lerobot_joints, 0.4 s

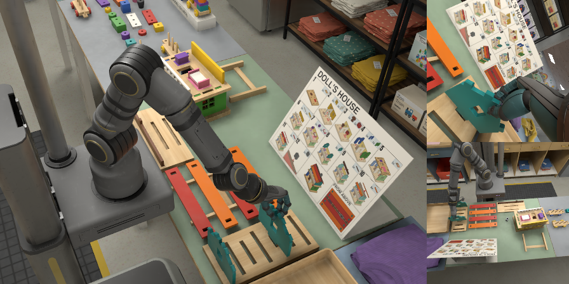R joints 58 17 8 128 97 22 -147, 384 -272 128, 9 -24 -97, 100 3 9, 5, tips 13 29 105, 20 47 106, 6 47 106. Torso joints 579. Base. Camera -86 -856 1103, 32 64 -70, 90 -44 0
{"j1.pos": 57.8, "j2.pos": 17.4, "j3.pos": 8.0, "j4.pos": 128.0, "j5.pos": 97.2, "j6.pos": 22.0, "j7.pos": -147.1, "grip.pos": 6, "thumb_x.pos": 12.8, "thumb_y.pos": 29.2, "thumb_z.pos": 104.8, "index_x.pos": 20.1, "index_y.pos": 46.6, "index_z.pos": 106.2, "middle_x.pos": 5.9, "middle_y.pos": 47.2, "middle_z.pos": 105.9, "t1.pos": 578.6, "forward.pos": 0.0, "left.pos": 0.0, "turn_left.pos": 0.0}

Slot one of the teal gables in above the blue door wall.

{"j1.pos": 50.5, "j2.pos": 1.5, "j3.pos": 12.7, "j4.pos": 135.0, "j5.pos": 77.6, "j6.pos": 22.9, "j7.pos": -123.2, "grip.pos": 0, "thumb_x.pos": 13.6, "thumb_y.pos": 37.9, "thumb_z.pos": 103.0, "index_x.pos": 19.2, "index_y.pos": 42.1, "index_z.pos": 104.7, "middle_x.pos": 5.5, "middle_y.pos": 43.7, "middle_z.pos": 104.4, "t1.pos": 578.7, "forward.pos": 0.0, "left.pos": -0.1, "turn_left.pos": 0.0}
